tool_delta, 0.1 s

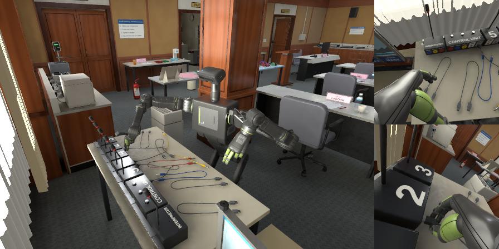R -441 798 1380, -17 99 0, -39 -7 92, 9, tips 15 34 124, 24 59 125, 6 57 125, -10 43 56, -22 42 51. L 218 563 925, -6 87 48, 60 -36 72, 96, tips 15 12 123, 23 -106 124, 6 -106 125, -10 -40 66, -21 -39 60. Base. Camera 1642, 0 40 91, 100 0 0

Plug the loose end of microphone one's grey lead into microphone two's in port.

R504500501500500500491t501515495i498492497m500493497r500500500l500500500 L500500500t500500500i499500500m500500500r500500500l500500500 B500500500
